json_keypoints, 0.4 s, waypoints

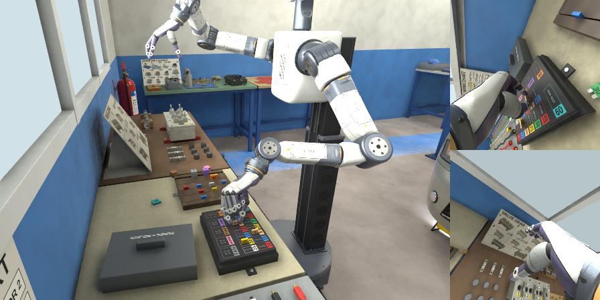R 595 -63 1261, 0 0 -100, 100 0 0, 96, tips 15 -12 123, 21 106 124, 4 106 125, -13 107 122, -28 104 102. L 425 493 854, 5 49 -87, -99 -9 -10, 2, tips 15 -37 123, 15 -65 125, 7 -45 63, -10 -43 56, -22 -41 50. Base. Camera 579 1133 1352, -17 -90 -39, -98 19 0
{"right": {"points": [595.1, -63.3, 1381.4, 537.1, -63.3, 1261.4, 653.1, -63.2, 1261.4], "thumb": [15.0, -12.0, 123.1], "index": [21.1, 105.6, 124.2], "middle": [4.0, 106.3, 125.3], "ring": [-12.5, 106.7, 121.6], "little": [-28.1, 104.4, 102.2]}, "left": {"points": [419.7, 434.5, 958.9, 414.3, 491.7, 853.0, 436.3, 493.7, 855.3], "thumb": [14.6, -37.4, 122.6], "index": [15.1, -64.5, 124.7], "middle": [7.0, -44.7, 62.7], "ring": [-10.1, -43.4, 55.7], "little": [-22.4, -41.5, 50.5]}, "base": [0.0, 0.0, 0.000]}

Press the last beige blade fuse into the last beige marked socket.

{"right": {"points": [595.3, -63.1, 1381.1, 537.4, -63.1, 1261.1, 653.4, -63.0, 1261.1], "thumb": [14.9, -12.0, 123.1]}, "left": {"points": [419.6, 434.3, 957.5, 411.9, 491.2, 851.3, 438.4, 493.6, 854.0], "thumb": [14.6, -35.4, 122.6], "index": [14.9, -68.1, 124.9], "middle": [6.9, -44.7, 62.7], "ring": [-10.2, -43.5, 55.6], "little": [-22.1, -41.5, 50.4]}, "base": [0.0, 0.2, 0.000]}
